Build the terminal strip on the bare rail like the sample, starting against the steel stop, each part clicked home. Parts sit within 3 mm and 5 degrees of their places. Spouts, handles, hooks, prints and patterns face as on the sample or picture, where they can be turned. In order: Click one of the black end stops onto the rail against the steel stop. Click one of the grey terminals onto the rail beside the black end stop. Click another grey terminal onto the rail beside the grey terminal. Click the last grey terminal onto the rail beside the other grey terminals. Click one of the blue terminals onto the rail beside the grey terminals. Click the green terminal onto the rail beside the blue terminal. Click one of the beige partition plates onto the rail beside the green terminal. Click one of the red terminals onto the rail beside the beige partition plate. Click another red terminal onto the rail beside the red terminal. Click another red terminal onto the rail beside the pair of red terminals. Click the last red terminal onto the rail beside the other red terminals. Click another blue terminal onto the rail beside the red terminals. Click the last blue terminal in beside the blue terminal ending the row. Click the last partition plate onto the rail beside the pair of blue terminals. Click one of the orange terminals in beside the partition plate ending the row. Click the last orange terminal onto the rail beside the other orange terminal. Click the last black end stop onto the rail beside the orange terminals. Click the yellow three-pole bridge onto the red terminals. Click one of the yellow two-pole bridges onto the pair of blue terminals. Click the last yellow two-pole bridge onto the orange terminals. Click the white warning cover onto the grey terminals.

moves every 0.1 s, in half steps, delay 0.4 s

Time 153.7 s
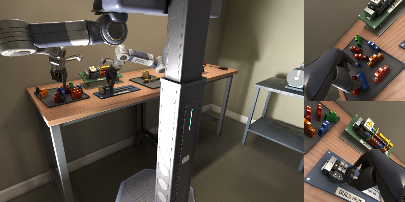C523 R439590524498600503436496577012t515528624i515566625m506543574r490540566l478539559e518563546 L382585492499600503546503411023t515480625i515427626m506456574r490460566l479461559e400515392

R495500494m500500497r500500497l500500498
R500510497i501481494m500500497r500500497l500500498e500498503
R503508500
Rm500500497r500501498l500501498
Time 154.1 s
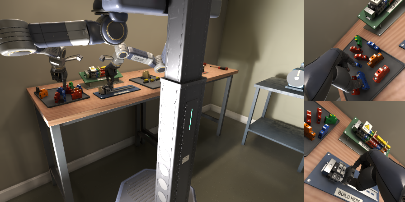C523 R438587523498600503436496577010t515530624i517565625m506544570r490540562l479540556e516562546 L382585493499600503546503411023t515480625i515427626m506456574r490460566l479461559e400515392

Rt502518494i502483494m500500497
Rt502516495i503485495r500501498
R501500498499498502500t502513496i502488496m500501498r499501499l500501499
R498502493t502512497i502488497
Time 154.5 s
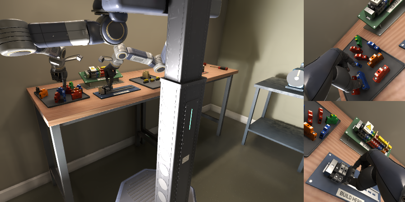C523 R437588523498600503437496577010t515530624i515565625m506544566r490540559l479540553e515562547 L382585493499600503546503411023t515480625i515427626m506456574r490460566l479461559e400515392

R497504490500498503500t501513496m500501499r500501499l500501499
R497504490t501515495i502485495r500502499
R499506494i502485495
R501508498t501514496i502486496
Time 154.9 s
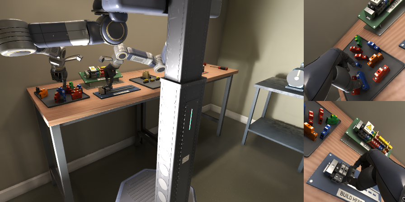C523 R437588522497600503436496577010t516530624i515565625m506544563r490541557l478541552e515562547 L382586492499600503546503411023t515480625i515427626m506456574r490460566l479461559e400515392

R503512500t501515496i502486496
R503518500t502518495i503483495
R503526500t502516495i503485495
R502536501
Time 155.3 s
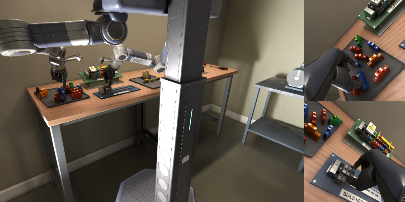C523 R436590521496600503435495576011t516530624i515565625m507545563r490543556l478542551e515562546 L382585492499600503546503411023t515480625i515427626m506456574r490460566l479461559e400515392

R502544501t501516495
R502546501t502518495i503481494
R499542502t502518495
R499528502i503480494
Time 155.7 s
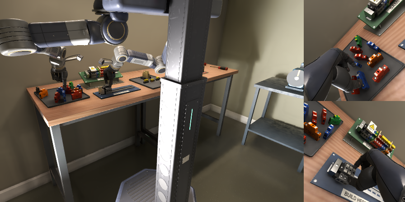C523 R436591521495600503436495576010t515530624i515565625m506545562r490543556l478542551e516563545 L382585492498600503546504411023t515480625i515427626m506456574r490460566l479461559e400515392

R500512503e495498504
R502500501
R501492498
R502492497
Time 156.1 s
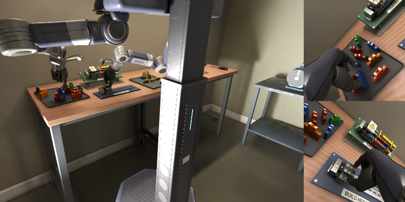C523 R436591520495600502435496576010t515531623i516567625m506545562r490543556l478542551e517563545 L382585492498600503546504411023t515480625i515427626m506456574r490460566l479461559e400515392

Rt502521493
hold
R501494498
Rt501514496i501487496
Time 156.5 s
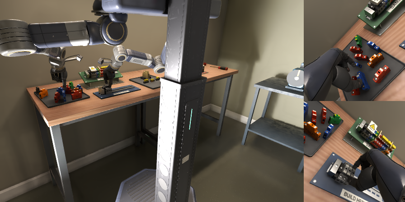C523 R436591521497600502436496576011t515529624i516565625m506545562r490543556l478542551e515563546 L381586493499600503546503411023t515480625i515427626m506456574r490460566l479461559e400515392

Rt500504499i500496499 L502494497
R503492500t500499500i500501500 L500490493
R503490500t500498500i501502500 L498492486
R503492500t501497500i501503500 L496498482
Rt500495500i500504500m500500501 L497504488
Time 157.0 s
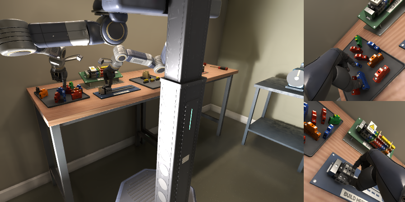C523 R436590521496600503436496576011t515530624i515566625m507545562r490543556l478542551e515563546 L382585493499600503546503411023t515480625i515427626m506456574r490460566l479461559e400515391

Rt500487500i500512500m500499505r500499502l500499501 L499508494
Ri500510500m500498507r500498506l501498505
Ri500507500m500498508r500499505l500498504
Ri499502500m500500506r500499503l501499506
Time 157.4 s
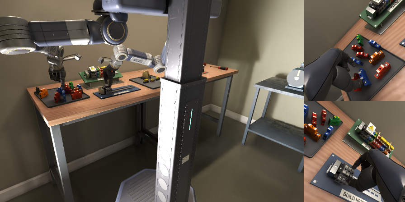C523 R436589521496600503435495576015t515527624i516569625m506545563r490543556l478542551e515562546 L380584489499600503546503412023t515480625i515427626m506456574r490460566l479461559e401514389

Rm500501504r500498503
Rr500498503l501499504 L503500500
Rr500499503l500500502 L503508500
Rm500500501l500500501 L503516500500500503500
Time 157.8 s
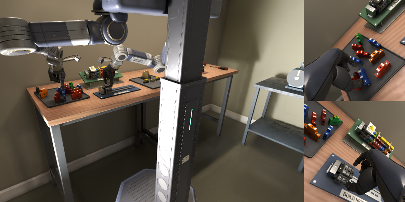C523 R436589521496600503435495576031t515515624i516579625m506543571r490541561l478540555e515562546 L380585489499600503546503411023t515480625i515427626m506456574r490460566l479461559e402514389

Rr500501501 L502522501
Rr500501501 L503524500t501494500i500506500
L503520500
L503512500t500494500i500507500
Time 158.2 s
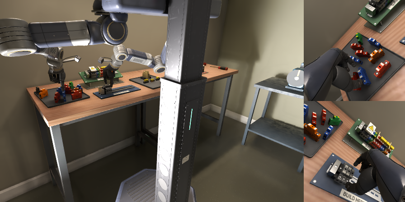C523 R436589521496600503435495576033t515514624i515580625m506544573r490539564l479539559e515562546 L380587489498600503546504411023t515480625i515427626m506456574r490460566l479461559e402515389

Lt500499500i500503500
L503500500t500493499i500508498m500500499r500500499
Lt501486496i502515495m500500497r500500497l500500498
Lt501482495i502518494l501500497
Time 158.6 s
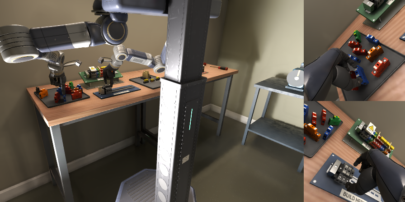C523 R436589521496600503435495576033t515514624i515580625m506544574r490540565l479539560e515562546 L380592489498600503546504411016t515475625i515432626m506456574r490460566l479461559e402519389

R503496500 L503496500t501485496i502515496m500500497r500500497
R503486500 L503486500t501485496m500500497r500500497l501499497
R505472504 L503470500t501486496m500500497
R514460515 L503446500t501489497i502511497m500500497r500500497l500500498e494454501
R525454534 L506426502t500492498i501508498m500500497r500499497l500500498
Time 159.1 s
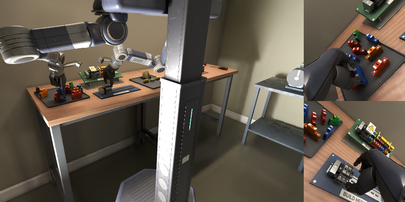C523 R436589521496600503435495576033t515514624i515580625m506544574r490540566l479539560e515562546 L380592489498600503546504411011t515472624i515436625m506456572r490460564l479461558e402520389

R540464560e544492531 L514412505t501494498i501506498m500500497l500500498
R552480580500498500500e572498534 L523412512t500495499i500504499m500500497l500499499
R558490589e589504528 L548430526500498500500t500496499i500503499m500500499r500499500
R560496590498496499500e594506518 L573454540500496500500t501494499i501505499m500500502r500499501l500499501
